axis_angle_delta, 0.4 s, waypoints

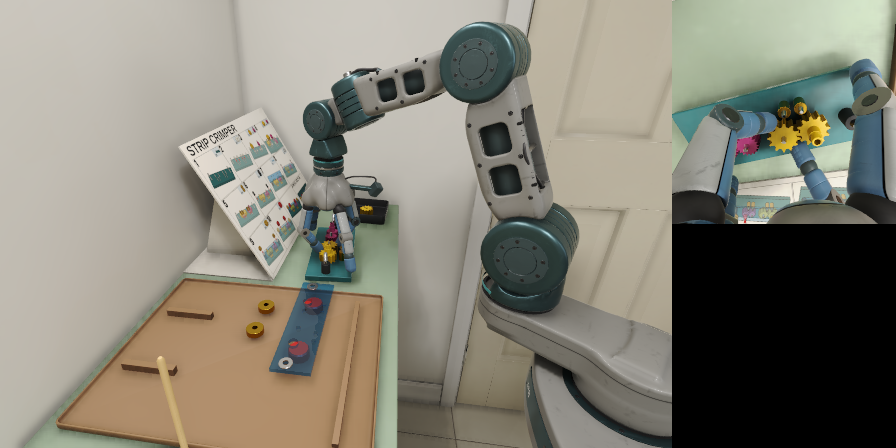R 534 -257 839, 0 0 -100, 80 60 0, 29, tips 0 -24 157, 97 0 156, 0 24 157, -98 0 155. Base. Camera 377 440 1232, 18 -88 -44, -98 -20 0

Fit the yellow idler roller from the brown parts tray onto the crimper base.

position: 0.0 0.0 0.0; rotation: 0.03 0.03 1.00 0.4; gripper: 3.9; thumb: 0.0 -0.6 0.0; index: 0.4 0.0 -0.2; middle: 0.0 0.7 0.0; ring: -0.4 0.0 -0.2
base: 0.0 0.0 0.0
